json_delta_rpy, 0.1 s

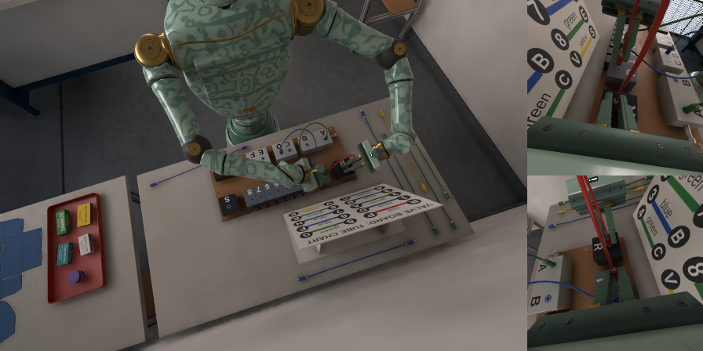R 497 187 908, -1 73 -68, 100 0 -1, 12. L 492 283 888, 0 -82 -57, -100 0 1, 12. Base. Camera 745 -57 1801, -33 3 -94, 29 96 -7

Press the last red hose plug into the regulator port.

{"right": {"position": {"x": -1.0, "y": 0.5, "z": -1.5}, "grip": 0.00}, "left": {"grip": 0.00}}
